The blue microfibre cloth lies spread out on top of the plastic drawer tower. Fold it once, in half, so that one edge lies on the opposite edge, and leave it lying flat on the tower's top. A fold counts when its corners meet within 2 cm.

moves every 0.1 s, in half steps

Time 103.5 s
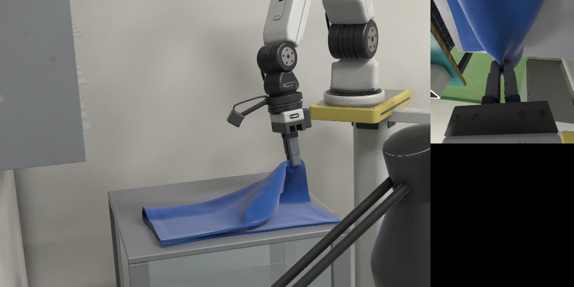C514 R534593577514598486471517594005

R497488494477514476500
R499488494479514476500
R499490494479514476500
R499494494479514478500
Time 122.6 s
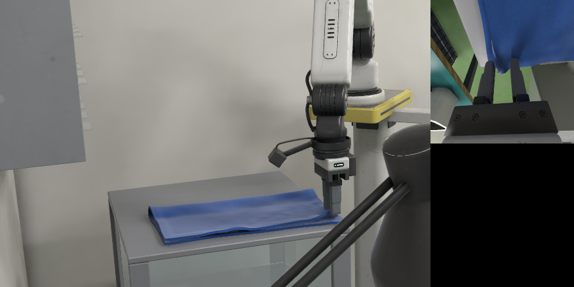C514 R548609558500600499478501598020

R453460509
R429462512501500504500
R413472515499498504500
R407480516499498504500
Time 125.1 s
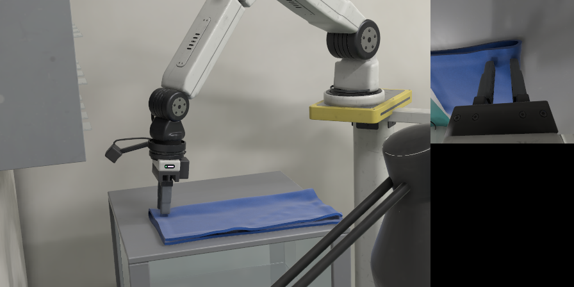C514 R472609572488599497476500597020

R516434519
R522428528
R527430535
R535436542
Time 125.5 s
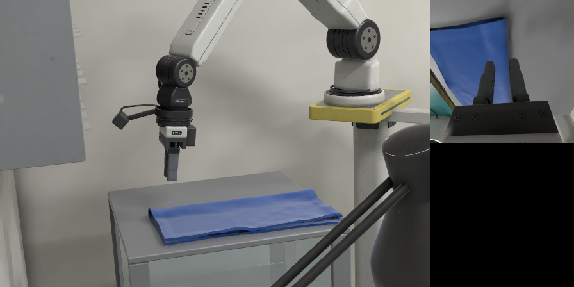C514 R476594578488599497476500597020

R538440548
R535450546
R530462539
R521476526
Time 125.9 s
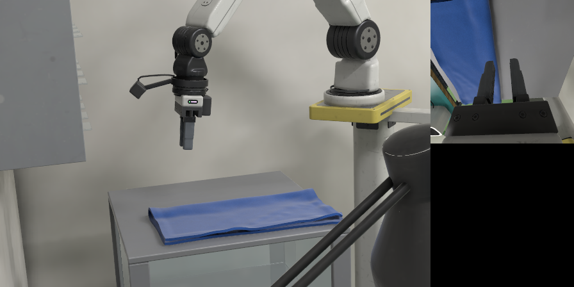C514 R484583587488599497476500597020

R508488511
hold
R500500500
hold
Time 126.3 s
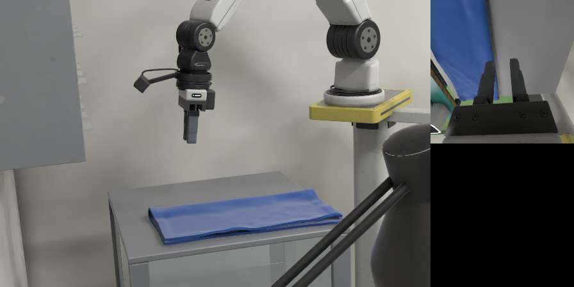C514 R485582589488599497476500597020

R514502497500500500495
R535504491
R562506484502500498500
R583510478501500496495
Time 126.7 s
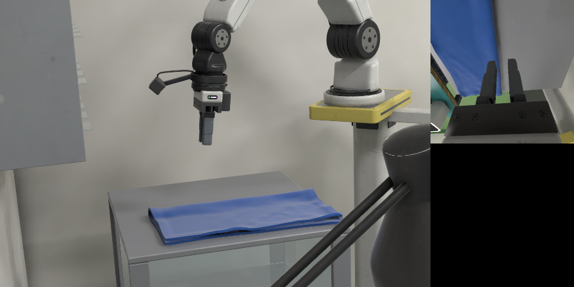C514 R495583586489599498476500597010

R596514471501500496500
R600518468501502496497
R597522467501502496500
R597526467501502494497
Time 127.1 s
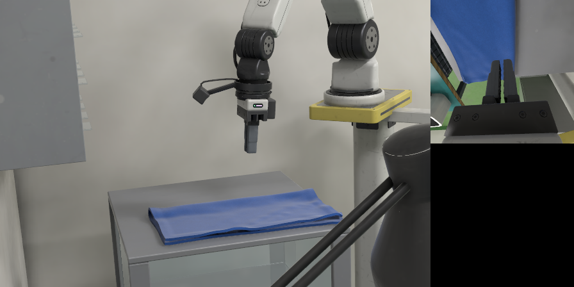C514 R516587579492600499477499597000

R595530463501502494500
R592534460501500494500
R588540459501500494500
R583544455500502492500
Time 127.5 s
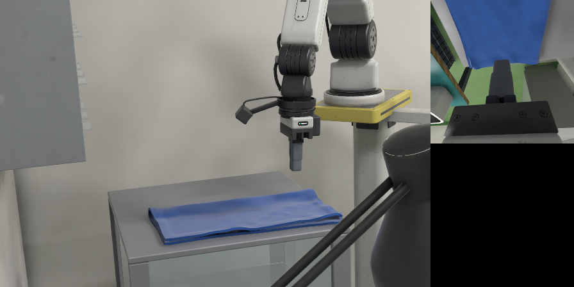C514 R536595570496600500477499597000

R573550455500502492500
R561552458
R544548465499500496500
R526538475500500498500
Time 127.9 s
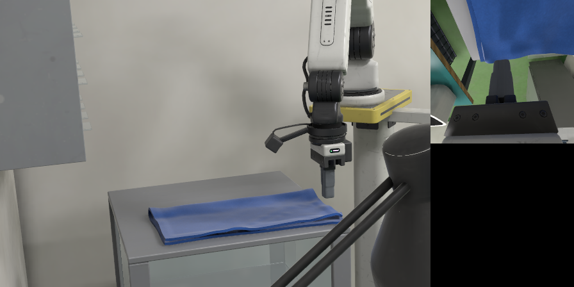C514 R548606562500600500478500598000

R513530481
R507524484
R505520483
R505516483
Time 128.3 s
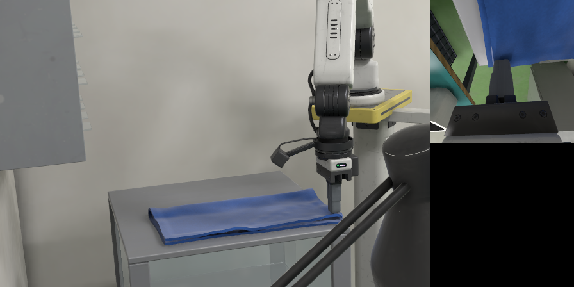C514 R549611558500600500478500598000

R504514487
R502512489
R501510494
hold
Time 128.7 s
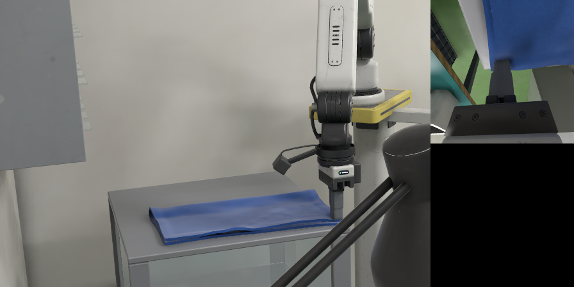C514 R550613556500600500478500598000

R500502500
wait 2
R500484502500500500530
R499464504
R496446513
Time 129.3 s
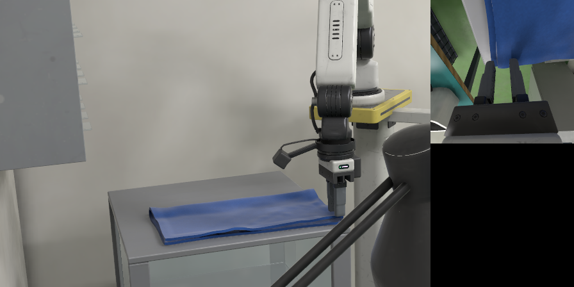C514 R550609556500600500478500598029

R494434523
R492430534
R490432545
R488440555
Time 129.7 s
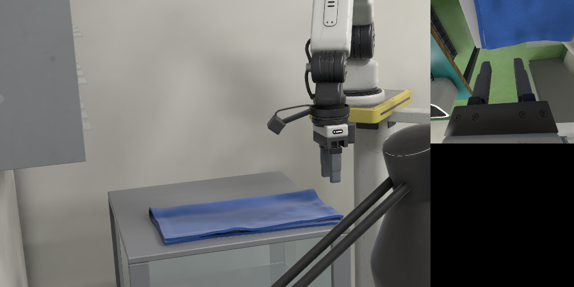C514 R548594563500600500478500598030

R485448560
R486460556
R490474545
R495486525
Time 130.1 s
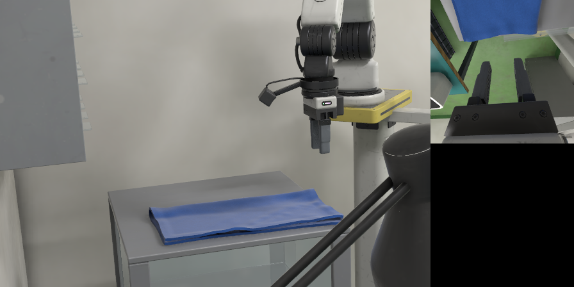C514 R546585575500600500478500598030

hold
hold
hold
hold
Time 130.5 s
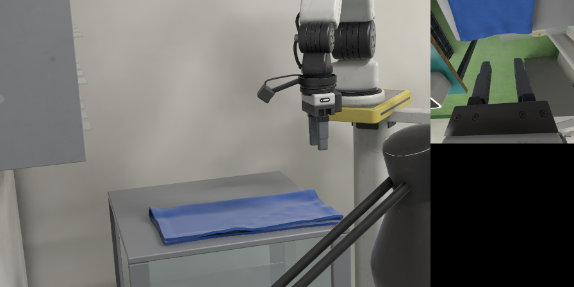C514 R545585576500600500478500598030

hold
hold
hold
hold
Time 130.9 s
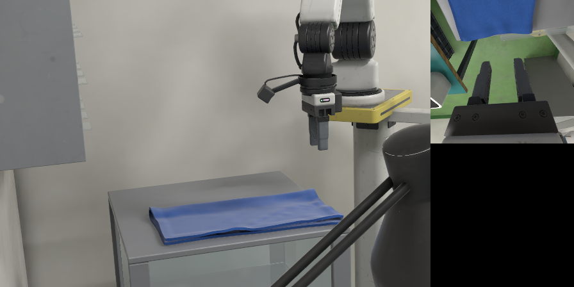C514 R545585576500600500478500598030

done
